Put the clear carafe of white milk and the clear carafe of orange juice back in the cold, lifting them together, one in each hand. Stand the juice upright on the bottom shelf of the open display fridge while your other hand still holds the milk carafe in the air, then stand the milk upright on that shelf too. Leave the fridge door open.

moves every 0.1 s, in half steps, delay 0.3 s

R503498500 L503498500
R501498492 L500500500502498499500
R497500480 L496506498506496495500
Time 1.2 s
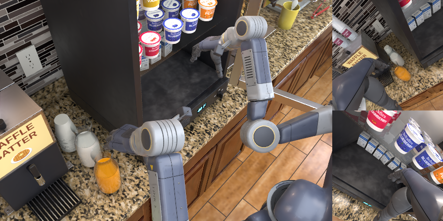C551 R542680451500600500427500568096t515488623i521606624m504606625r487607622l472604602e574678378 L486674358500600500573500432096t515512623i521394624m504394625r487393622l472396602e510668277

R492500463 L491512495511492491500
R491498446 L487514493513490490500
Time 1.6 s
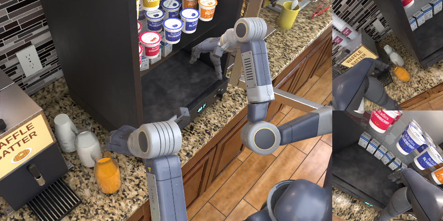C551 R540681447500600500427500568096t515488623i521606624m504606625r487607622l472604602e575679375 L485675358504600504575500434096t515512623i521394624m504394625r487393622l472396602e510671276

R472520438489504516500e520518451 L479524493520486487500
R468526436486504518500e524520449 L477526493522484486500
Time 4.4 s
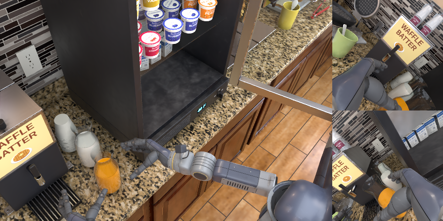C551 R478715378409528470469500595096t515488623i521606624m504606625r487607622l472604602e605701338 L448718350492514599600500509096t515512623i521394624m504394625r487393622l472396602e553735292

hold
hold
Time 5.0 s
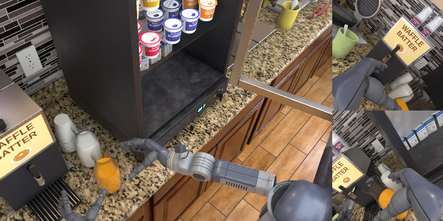C551 R478715378409528471469500595096t515488623i521606624m504606625r487607622l472604602e605701338 L448718350491514599600500509096t515512623i521394624m504394625r487393622l472396602e553735292

hold
R493504501500498500500
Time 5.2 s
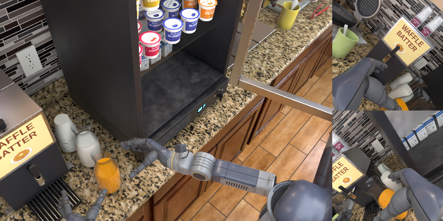C551 R478715379409528471469500595096t515488623i521606624m504606625r487607622l472604602e605701338 L448717350491514599600500509096t515512623i521394624m504394625r487393622l472396602e553735292

R482510499500496500500
R473516501501494502500
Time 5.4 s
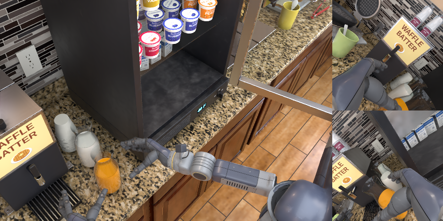C551 R479715379409528471469500595096t515488623i521606624m504606625r487607622l472604602e605701338 L448717350491514599600500509096t515512623i521394624m504394625r487393622l472396602e553735292

R468520505500494503500
R467526510500492500500
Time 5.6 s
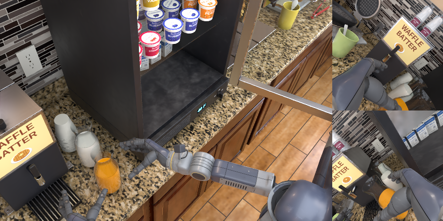C551 R476716378409528469468500595096t515488623i521606624m504606625r487607622l472604602e604701340 L448717350491514599600500509096t515512623i521394624m504394625r487393622l472396602e553735292

R467528513500492500500
R470532513500492500500
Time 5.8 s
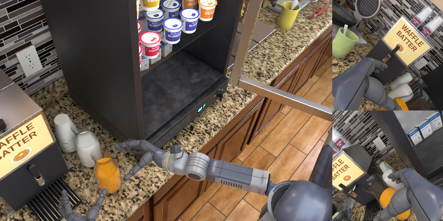C551 R472718379410527467466500594096t515488623i521606624m504606625r487607622l472604602e600701343 L448717350491514599600500509096t515512623i521394624m504394625r487393622l472396602e553735292

R470530511500490500500
R475534510500492500500
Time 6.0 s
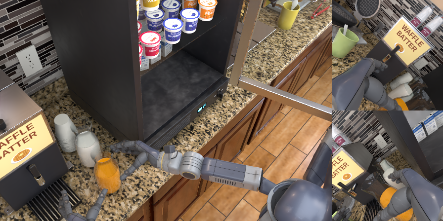C551 R468722380411528464463500593096t515488623i521606624m504606625r487607622l472604602e597703348 L448717350491514599600500509096t515512623i521394624m504394625r487393622l472396602e553735292

R478534507500492500500
R482530499500492500500
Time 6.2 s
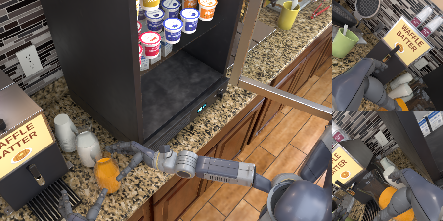C551 R465725381412528461460500591096t515488623i521606624m504606625r487607622l472604602e594705353 L448717350491514599600500509096t515512623i521394624m504394625r487393622l472396602e553735292

R488532497500494500500t500504501i500496501m500496500r500496500l500497502
R492524493500496500500m500495500r500495500
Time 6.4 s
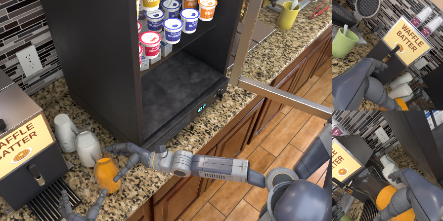C551 R462729381413527459457500590096t515488623i521606624m504606625r487607622l472604602e591705357 L448717350491514599600500509096t515512623i521394624m504394625r487393622l472396602e553735292

R495520494500496500500i500494501m500495500r500495500l500497502
R499510496t500507500i500494500m500495500r500495500l500496502
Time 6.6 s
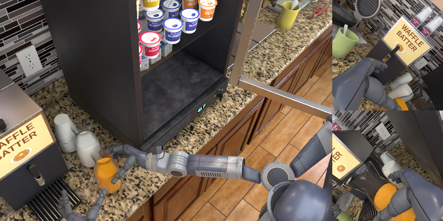C551 R460733381414527457455500589096t515489623i521605625m504606625r487606622l472604603e589703360 L448717350491514599600500509096t515512623i521394624m504394625r487393622l472396602e553735292

Ri500495500m500495500r500495500
Rt500506500i500496500m500495500r500495500l500497501
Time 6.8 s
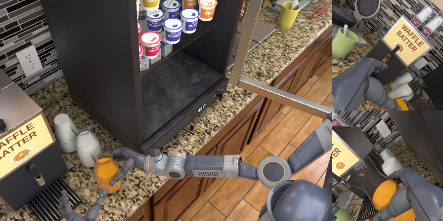C551 R458735380415528455454500589094t515492624i521601625m504602625r488602622l472601604e587701362 L448717350491514599600500509096t515512623i521394624m504394625r487393622l472396602e553735292

Rt500506500i500501500m500495500r500495500
Rt500507500i500501500m500495500r500495500
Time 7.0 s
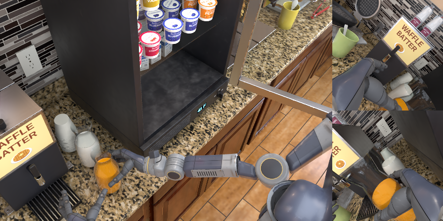C551 R458736380415527455453500588086t515497624i521597625m504599625r488599622l472599605e586701362 L448717350491514599600500509096t515512623i521394624m504394625r487393622l472396602e553735292

Rt500506500m499500500r500495500l501494503
Rt500515501i500491501m500496500r500498500l501495502
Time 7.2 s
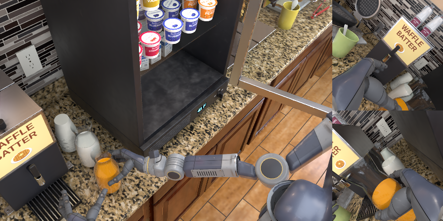C551 R458736380415527455453500588082t515499624i521597625m504596625r488596622l472597606e586701362 L448717350491514599600500509096t515512623i521394624m504394625r487393622l472396602e553735292

Rt501530499i500483502m500491500r500496500
Rt502543494i499477501m501487500r500494501
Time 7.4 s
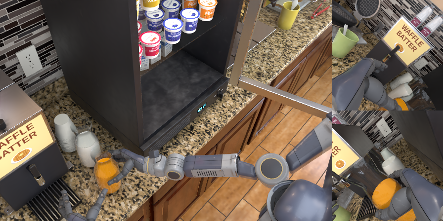C551 R458736380415528455453500588081t515501624i521598625m504596625r488595621l472596606e586701362 L448717350491514599600500509096t515512623i521394624m504394625r487393622l472396602e553735292

Rr500493501
R510496500500502500500t502543493i499478500m500487499l499501500 L502500506
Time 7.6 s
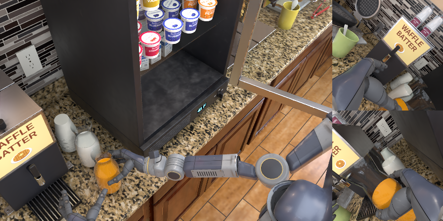C551 R458736379415528455453500588078t515502624i521595626m504596625r487595621l473591609e586701362 L448717350491514599600500509096t515512623i521394624m504394625r487393622l472396602e553735292

R521496494500506500500 L503502513500498500500
R535496486498510501500r501494500 L503506520500496500500
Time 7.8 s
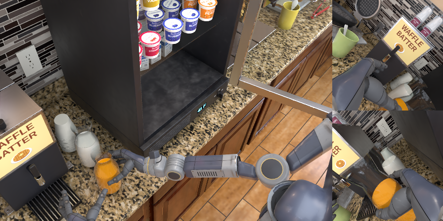C551 R458736379415528455453500588077t515503624i521595626m504595625r487594622l473590609e586701362 L448717350491514599600500509096t515512623i521394624m504394625r487393622l472396602e553735292

R548494478498512501500l500499500 L505506526501494502500
R559496475499514498500 L505508532501492502500
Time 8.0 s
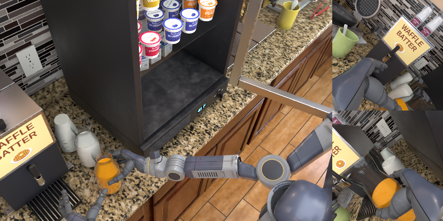C551 R460736379414528457455500589077t515504625i521595626m504596625r487595622l473591609e588700359 L448718351491514599600500509096t515512623i521394624m504394625r487393622l472396602e553735292

R566498477499516498500 L504512538500490500500
R571500483499516498500 L502514542500490500500
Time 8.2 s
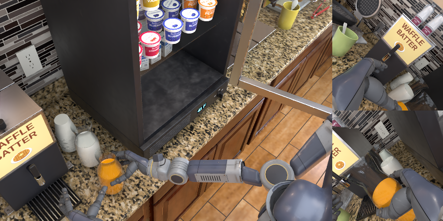C551 R464736378412527461459499591077t515504625i521596625m504596625r488596622l472592608e591699353 L448719354489514598599500511096t515512623i521394624m504394625r487393622l472396602e554736294

R572500492499518498500 L502514544500490500500
R576504499499518498500t503540493i499475500m500484499l500501500 L502516549500490500500
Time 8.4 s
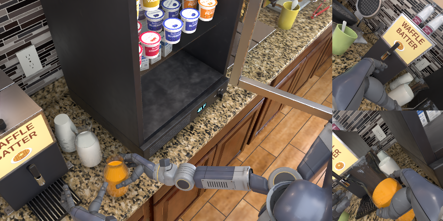C551 R470735375410527466464499593077t515504625i521596625m504596625r488596622l473591608e595697345 L447720358485514598599500515096t515512623i521394624m504394625r487393622l472396602e555736296

R573496509500518500500e534470456 L502516549500490500500
R570500519499516498500e530474464 L502516549500488500500
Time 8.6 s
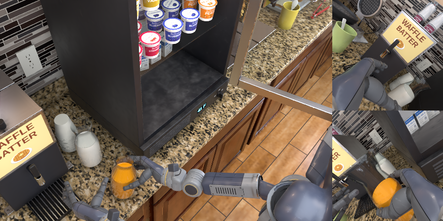C551 R477736374408528472470500595077t515504625i521596625m504596625r488595621l473591608e600694339 L447722363482514597598500519096t515512623i521394624m504394625r487393622l472396602e555737297

R568502528499516498500 L502516549500488500500
R562496538498516501500t500541493m500486499r500493501l500498501 L503514546500490500500
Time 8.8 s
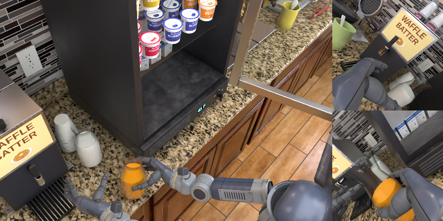C551 R485735375406527478477499597077t517504625i522596625m504596625r488595622l472592608e604692334 L447724368478514597598500522096t515512623i521394624m504394625r487393622l472396602e556738299

R556500545500514500500 L502514544500490500500
R549498550500512500500 L504512540500490500500
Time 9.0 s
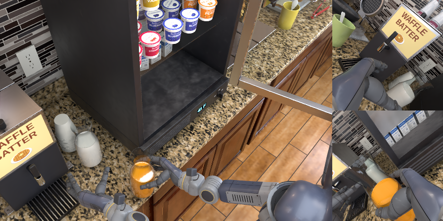C551 R492735378405528483482500598077t519504625i521596625m504595625r488594622l473592608e608690330 L447726373474514596596500527096t515512623i521394624m504394625r487393622l472396602e556738302

R543500552500510500500t497541493l500501500 L504512538500492500500
R537500547500508500500 L503510530500494500500
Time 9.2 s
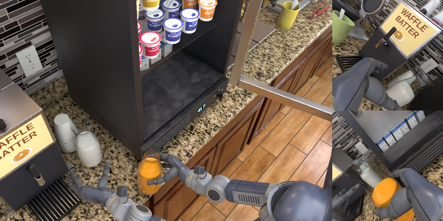C551 R498736383405527488488500599077t519504625i521596625m504595625r487594622l473590609e611690329 L446728378470514595595500530096t515512623i521394624m504394625r487393622l472396602e556739305

R529502541500508500500t492542493i500477501r501496500 L501506524498494501500
R521502530 L502504516
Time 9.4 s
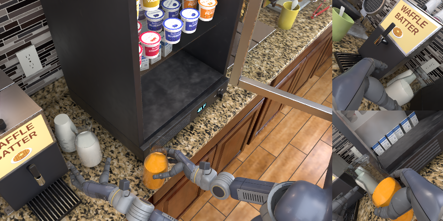C551 R502735388404527492491500600076t521503625i521595625m504595625r487592622l473590609e613692328 L446729382468514594594500533096t515512623i521394624m504394625r487393622l472396602e556739308

R512502519t490542493m501488499 L503502508500498500500
hold
